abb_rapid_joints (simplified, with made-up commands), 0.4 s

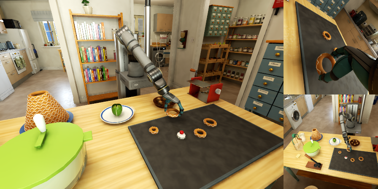R joints 42 52 44 98 -11 16 -46, 557 17 70, 0 0 -100, 79 61 0, 64, tips 13 3 104, 18 80 105, 3 79 105. Torso joints 581. Base. Camera 1023 -360 433, -84 36 -41, 39 92 -1
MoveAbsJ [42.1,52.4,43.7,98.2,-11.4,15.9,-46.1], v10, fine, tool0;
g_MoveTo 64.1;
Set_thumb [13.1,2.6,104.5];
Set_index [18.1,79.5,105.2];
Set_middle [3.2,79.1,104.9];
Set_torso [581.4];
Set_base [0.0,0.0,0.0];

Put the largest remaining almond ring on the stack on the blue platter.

MoveAbsJ [58.2,40.0,45.7,110.0,-5.6,12.6,-41.6], v300, fine, tool0;
g_MoveTo 49.6;
Set_thumb [13.9,20.5,103.4];
Set_index [17.7,68.0,105.8];
Set_middle [3.3,73.0,105.0];
Set_base [0.0,-0.2,0.0];
